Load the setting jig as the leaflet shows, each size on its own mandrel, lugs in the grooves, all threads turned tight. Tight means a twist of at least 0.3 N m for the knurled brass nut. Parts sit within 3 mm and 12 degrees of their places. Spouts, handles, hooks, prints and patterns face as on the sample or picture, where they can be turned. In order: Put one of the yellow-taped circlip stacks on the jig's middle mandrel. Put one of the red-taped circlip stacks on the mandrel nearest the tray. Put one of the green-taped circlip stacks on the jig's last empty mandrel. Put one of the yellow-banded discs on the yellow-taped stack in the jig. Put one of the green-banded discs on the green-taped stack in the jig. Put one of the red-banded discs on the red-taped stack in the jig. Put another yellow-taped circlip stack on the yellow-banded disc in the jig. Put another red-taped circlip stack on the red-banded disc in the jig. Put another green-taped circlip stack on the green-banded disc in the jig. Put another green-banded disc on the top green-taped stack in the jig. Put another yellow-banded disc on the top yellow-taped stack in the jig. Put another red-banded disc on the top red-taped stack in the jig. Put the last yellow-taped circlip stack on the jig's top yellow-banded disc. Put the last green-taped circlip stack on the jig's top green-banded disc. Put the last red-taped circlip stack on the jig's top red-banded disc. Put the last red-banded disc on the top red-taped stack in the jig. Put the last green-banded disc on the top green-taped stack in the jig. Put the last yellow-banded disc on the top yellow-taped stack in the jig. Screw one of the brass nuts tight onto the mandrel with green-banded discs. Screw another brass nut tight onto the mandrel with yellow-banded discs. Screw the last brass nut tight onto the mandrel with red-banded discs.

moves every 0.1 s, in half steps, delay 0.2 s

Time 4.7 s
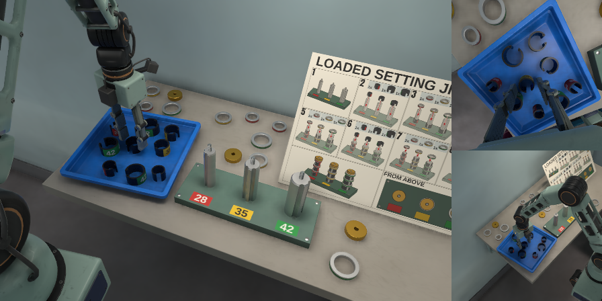C544 R442652415500600499584500445052e440514358

hold
R500500500
R502500501500500500460
R500500500500500500460
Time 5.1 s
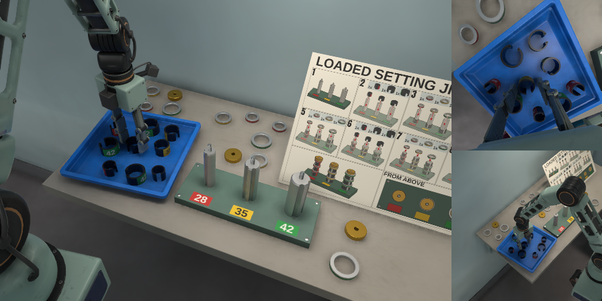C544 R442654415500600500584500446052e440515359

R500500500500500500460
R500500500500500500461
hold
hold
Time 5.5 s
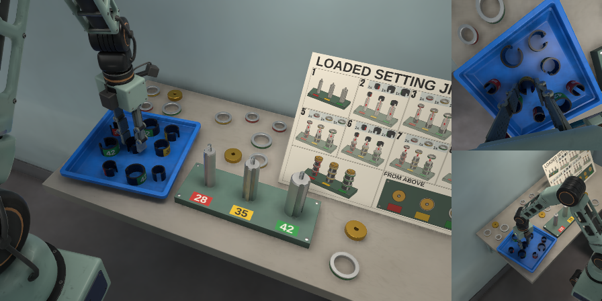C544 R442654415500600500584500446039e440515359

hold
hold
R501488498
R505472496
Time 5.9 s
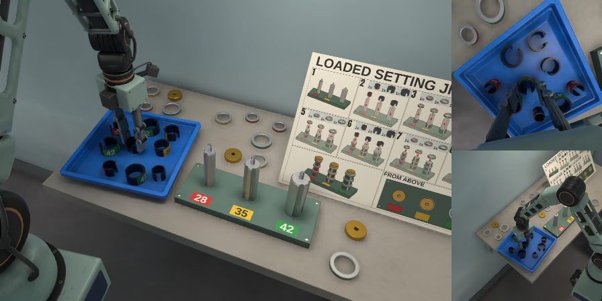C544 R442654415500600500584500446038e441515359

R520446489
R538428478
R553418469500498500500
R562420462500496500500
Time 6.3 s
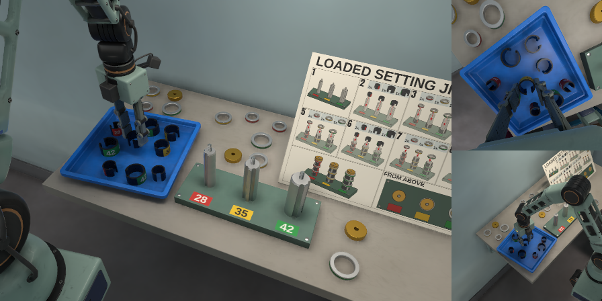C544 R445646414500600500584500446038e440512355

R567424461
R569426462497498501500
R573428459498496499500
R575434456
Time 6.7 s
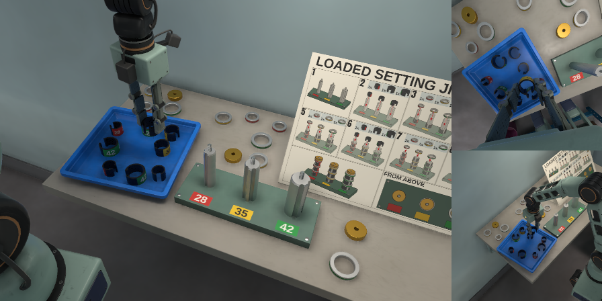C544 R459628406500600501585500447038e441504339

R581448453500498500500
R588464452498496499500
R592482450498496499500
R595494445498496499500
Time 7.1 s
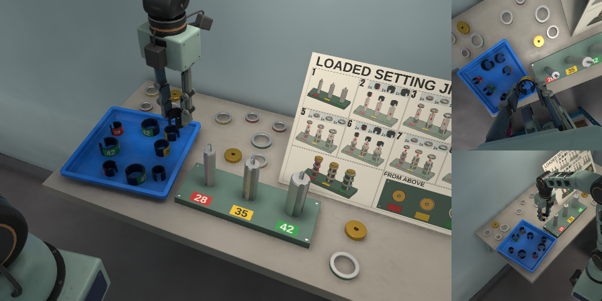C544 R476615396500600501586501449038e441501328

R595500445
R596500448498496499500
R587500451498496499500e536508494
R577500457
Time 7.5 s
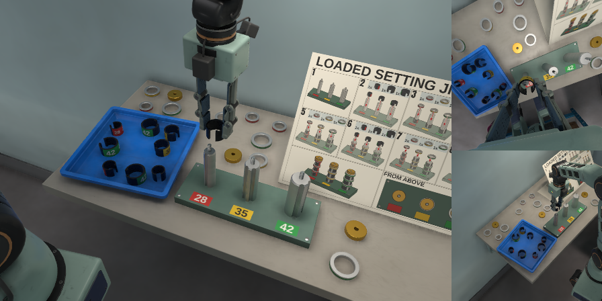C544 R495614386500600500588500452038e445501326

R557498466501498498500
R532500482
R514504492
R505510499
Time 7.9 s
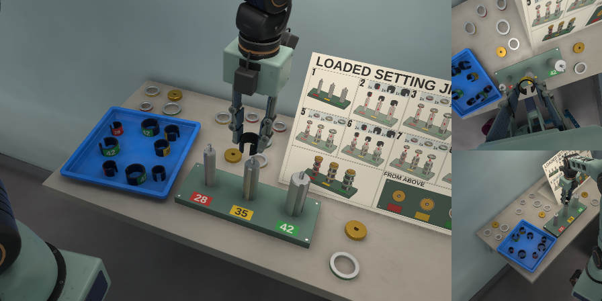C544 R512614376499600500589501454038e452502325

R500510500
R500506500
hold
hold
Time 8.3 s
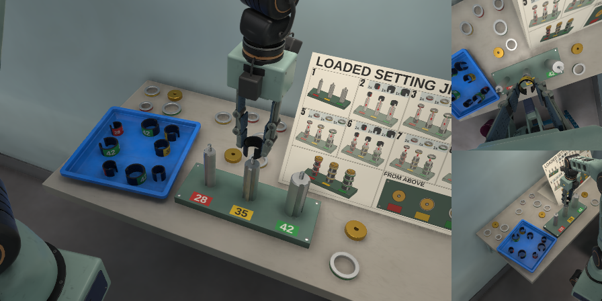C544 R513616375500600500589500454038e453503325

hold
R502504501500498500500
R503510502
R503516502500498500500
R500518500
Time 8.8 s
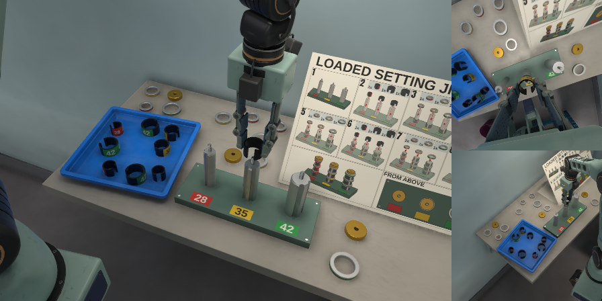C544 R513616375500600500589500455038e453503326

R500520500
R500518500
R500514500
R500510500
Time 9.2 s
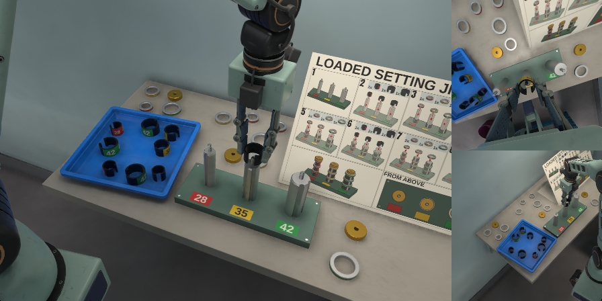C544 R513621376500600500589500455038e455504327

hold
R500502500
hold
R500502500
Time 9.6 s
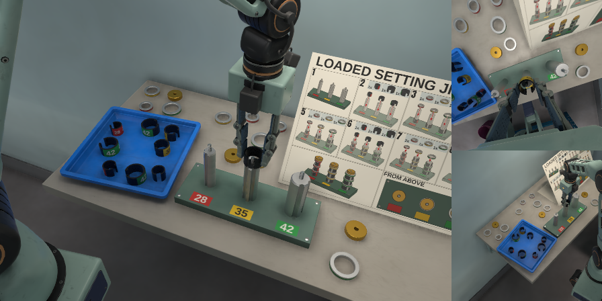C544 R513622376500600500589500455038e456505328

hold
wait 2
R499502502
R499508502
R500514500
